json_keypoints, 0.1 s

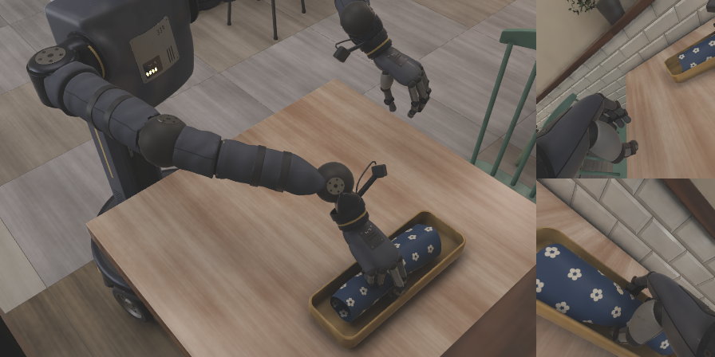R 799 -139 790, 10 -3 -99, 97 -24 10, 53, tips 15 12 124, 23 80 126, 6 80 125, -10 42 60, -21 39 55. L 649 214 896, 17 0 -99, -99 0 -17, 31, tips 15 -24 125, 21 -69 125, 4 -69 125, -13 -70 121, -28 -72 109. Base. Camera 1022 -736 1730, -43 53 -73, 81 59 -5
{"right": {"points": [787.2, -135.3, 909.6, 763.7, -129.7, 786.4, 834.6, -147.3, 794.0], "thumb": [15.1, 11.6, 124.5], "index": [23.3, 80.4, 125.6], "middle": [6.5, 79.7, 125.3], "ring": [-10.1, 41.9, 60.4], "little": [-21.3, 39.3, 55.4]}, "left": {"points": [629.1, 214.0, 1014.4, 624.5, 214.4, 891.8, 674.4, 214.2, 900.4], "thumb": [15.2, -23.6, 124.7], "index": [21.0, -69.4, 125.2], "middle": [3.9, -69.1, 125.1], "ring": [-12.9, -69.9, 121.4], "little": [-28.0, -71.7, 108.9]}, "base": [0.0, 0.0, 0.000]}

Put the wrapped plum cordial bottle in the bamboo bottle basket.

{"right": {"points": [787.3, -136.5, 909.1, 759.0, -129.2, 785.4, 839.7, -149.4, 794.0], "thumb": [15.1, 7.6, 124.5], "index": [23.4, 86.4, 125.6], "middle": [6.5, 87.7, 125.3], "ring": [-10.1, 40.9, 64.4], "little": [-21.3, 39.3, 57.4]}, "left": {"points": [629.2, 213.9, 1014.3, 624.6, 214.2, 891.8, 674.6, 214.1, 900.3], "thumb": [15.2, -23.4, 124.6], "index": [21.0, -69.3, 125.1], "middle": [3.9, -69.0, 125.1], "little": [-27.9, -71.8, 108.9]}}
